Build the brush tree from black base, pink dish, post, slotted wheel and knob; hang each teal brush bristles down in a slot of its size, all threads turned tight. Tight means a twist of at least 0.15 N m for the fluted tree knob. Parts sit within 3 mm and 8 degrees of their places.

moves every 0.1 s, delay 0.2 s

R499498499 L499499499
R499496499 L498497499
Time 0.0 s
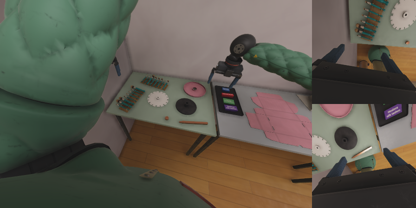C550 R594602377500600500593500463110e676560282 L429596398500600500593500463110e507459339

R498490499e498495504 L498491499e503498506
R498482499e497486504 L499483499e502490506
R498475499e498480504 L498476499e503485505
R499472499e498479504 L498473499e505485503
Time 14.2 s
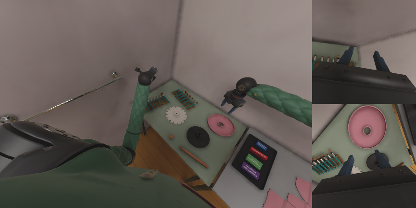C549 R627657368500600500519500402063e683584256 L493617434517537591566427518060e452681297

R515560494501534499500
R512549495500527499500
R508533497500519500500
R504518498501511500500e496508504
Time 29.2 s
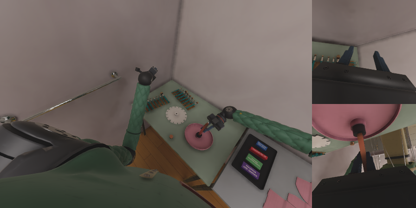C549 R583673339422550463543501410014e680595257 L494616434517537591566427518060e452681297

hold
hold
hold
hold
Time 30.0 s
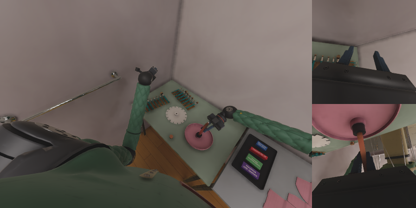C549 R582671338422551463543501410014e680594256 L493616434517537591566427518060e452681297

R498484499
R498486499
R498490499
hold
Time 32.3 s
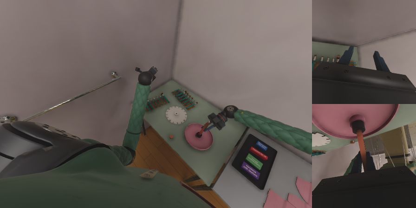C549 R583671338422551464542501409014e681593256 L494616434517537591566427518060e452681297

R499505499
R499505499
R499498499500500500500
hold
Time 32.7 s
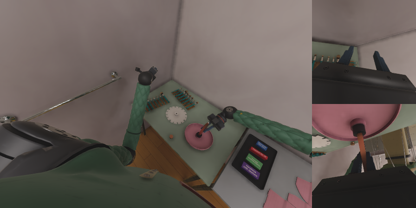C549 R583673338422550464542501409014e680595256 L494616434517537591566427518060e452681297

hold
hold
hold
hold
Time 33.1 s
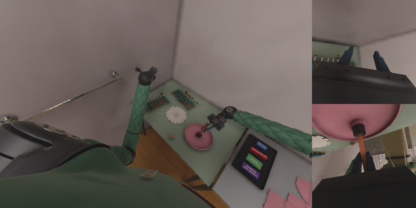C549 R583673338422551464542501409014e680594256 L494616434517537591566427518060e452681297

R499498499499500499512
hold
hold
hold
hold
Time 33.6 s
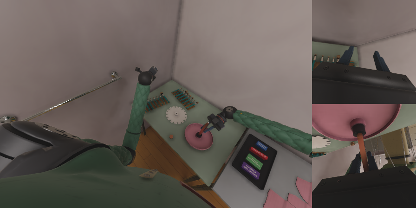C549 R583673338422551464542500409026e680594256 L494616434517537591566427518060e452681297

R506494503
R514488509500499500500
R505488521503496495500
R484492533506491487500
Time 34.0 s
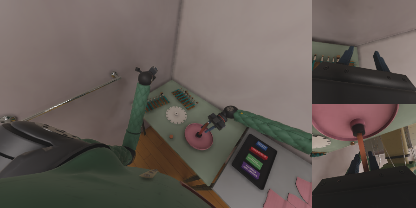C549 R586671340422551463543500410026e681593256 L494616434517537591566427518060e452681297

R467496543510487482500e476488567
R459501546512485480500e469486573
R456504546514484480500e463487573
R457507544515484480521e459487569
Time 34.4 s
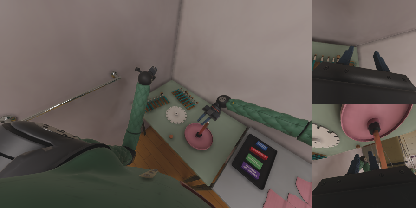C549 R573670359446574460560500420026e672588279 L493617434517538591566427518060e452681297

R458511544518483480500e454487567
R460517543520482480500
R462525541523482481500
R465533536523482483500
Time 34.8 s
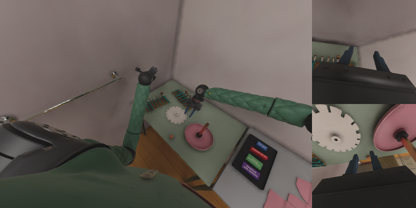C550 R555677377480594473578499438047e654582306 L494616434517537591566427518060e453681296

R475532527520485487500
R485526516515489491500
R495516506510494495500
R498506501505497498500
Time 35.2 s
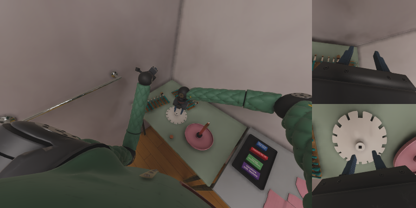C550 R546690388500600497589499455047e639582319 L494617434517537591566427518060e453681296

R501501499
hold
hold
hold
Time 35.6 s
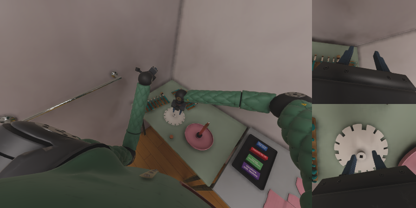C550 R546691388501600499590499456047e638583320 L494616434517537591566427518060e453681296

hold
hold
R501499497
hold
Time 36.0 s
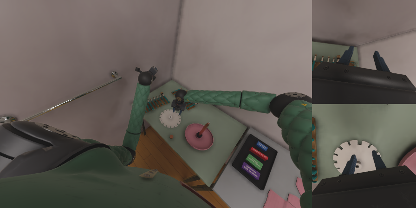C550 R546691388500600499590499456047e638583320 L494617434517537591566427518060e453681296

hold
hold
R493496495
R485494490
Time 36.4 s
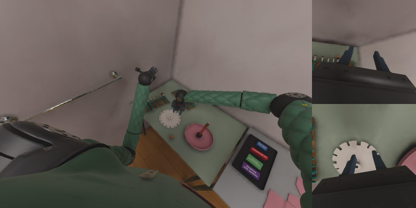C550 R546691388500600499590499456047e638583320 L494617434517537591566427518060e453681296

R474495485
R467497482
R469499483
R480501488e488504507
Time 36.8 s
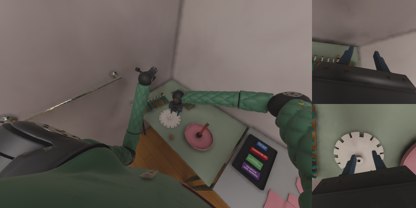C550 R536690382500600499590499456047e635584322 L494616434517537591566427518060e453681296

R489501493
hold
hold
R501498498
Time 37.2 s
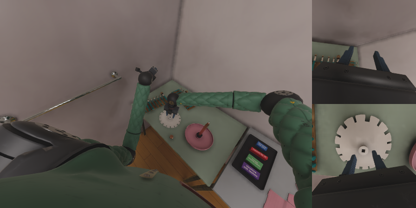C550 R531690379501600499590499456047e632584324 L494617434517537591566427518060e453681296

hold
hold
R501503501
R501508502
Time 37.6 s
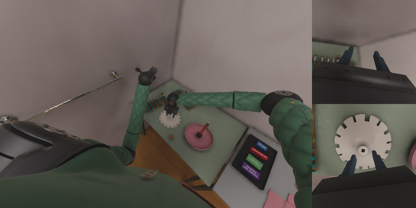C550 R531690379500600499590499456047e632584324 L494617434517537591566427518060e453681296

R501511501
R501511500
R501511500
R501510500
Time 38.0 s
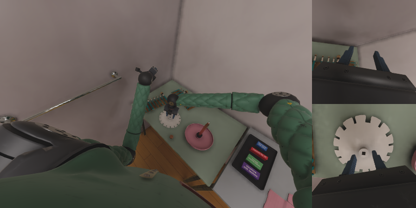C550 R531695380501600499590499456047e631587324 L494617434517537591566427518060e453681296

R500508499
R500505499501500500479
hold
hold
